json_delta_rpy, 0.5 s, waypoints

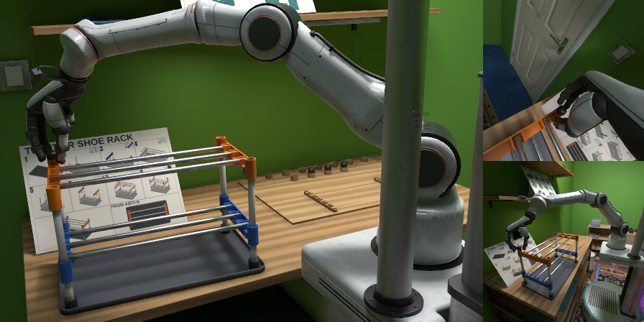R 634 600 291, 0 3 -100, 86 51 2, 33, tips 21 39 176, 34 93 178, 8 94 178, -15 59 85, -32 58 77. Base. Camera -599 631 602, 88 -37 -29, -40 -92 -4

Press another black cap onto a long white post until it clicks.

{"arm": {"position": {"x": 13.9, "y": -47.5, "z": 13.4}, "rotation": {"roll": -0.1, "pitch": 0.1, "yaw": -2.3}, "grip": 0.27, "thumb": {"thumb_x": 0.0, "thumb_y": -1.8, "thumb_z": 0.0}, "index": {"index_x": 0.2, "index_y": 1.8, "index_z": 0.1}, "middle": {"middle_x": 0.5, "middle_y": 2.1, "middle_z": 0.1}, "ring": {"ring_x": 0.9, "ring_y": -2.7, "ring_z": 6.1}, "little": {"little_x": 1.7, "little_y": -2.8, "little_z": 7.3}}, "base": {"forward": 0.1, "left": 0.1, "turn_left": 0.0}}
